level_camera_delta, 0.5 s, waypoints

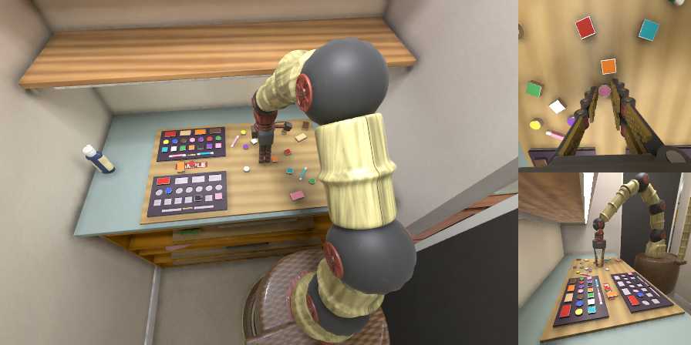R 21 737 559, 0 100 1, 10 1 -99, 23. Camera 776, 0 84 54, 100 0 0

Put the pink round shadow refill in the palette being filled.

R489475494500500501494
